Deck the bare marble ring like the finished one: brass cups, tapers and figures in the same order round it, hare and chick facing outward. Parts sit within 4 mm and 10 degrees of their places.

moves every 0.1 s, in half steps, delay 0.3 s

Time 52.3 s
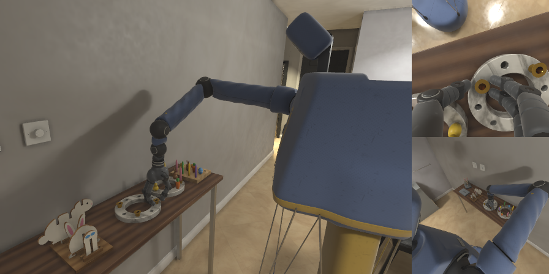C515 R442647509495600496422494437038t500469677i515529678m485530678e500512592

R501472497
R502450499e506466501
R502430499
R504418507500502500500
R512414526501506502500
R517418548502512506500e546450551
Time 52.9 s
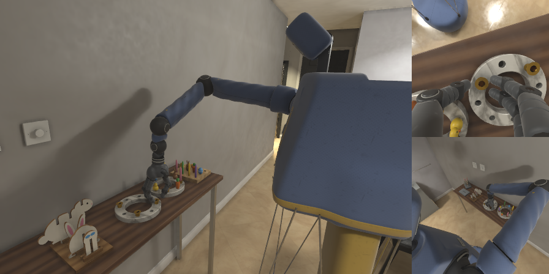C515 R442639509495600496422494437038t500469677i515530678m485530678e502505593

R526426565500518512500e560452566
R530436576501520516500e570464578
R532444582503520519500e576470579
R533452583504522521500e578476576
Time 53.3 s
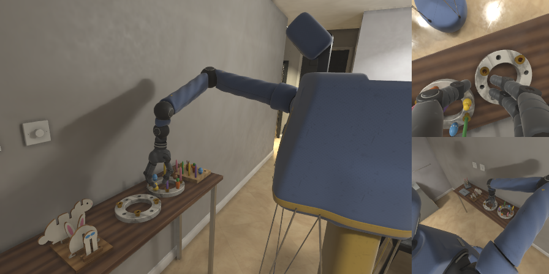C515 R444623515492600497420492441039t500469677i515530678m485530678e509496600

R533458583504526521500e579484573
R534466588501530516500e578492568
R534474592499532510500e578498564
R534484595498532504500e574504559
